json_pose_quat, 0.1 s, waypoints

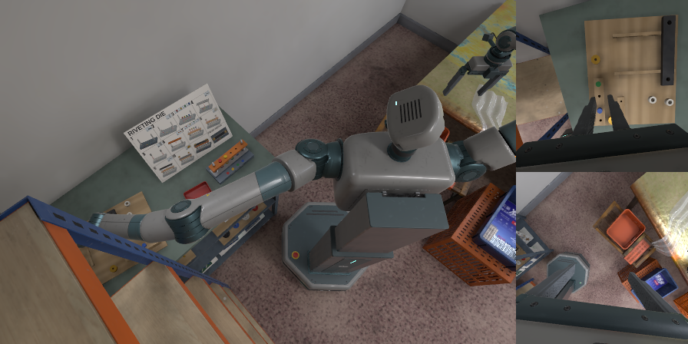R 451 -413 314, 0 0 -100, 0 -100 0, 128. L -170 937 115, -7 9 -99, 77 63 0, 28. Base. Camera -356 377 1253, 42 4 -91, 3 -100 -3
{"right": {"position": [0.451, -0.413, 0.314], "rotation": [0.001, -1.000, 0.000, 0.001], "gripper": 0.128}, "left": {"position": [-0.170, 0.937, 0.115], "rotation": [0.053, -0.427, -0.902, -0.024], "gripper": 0.028}, "base": [0.000, 0.000, 0.000]}

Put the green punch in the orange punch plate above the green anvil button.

{"right": {"rotation": [0.000, -1.000, 0.001, 0.000]}, "left": {"position": [-0.202, 0.966, 0.090], "rotation": [0.063, -0.429, -0.901, -0.028]}}
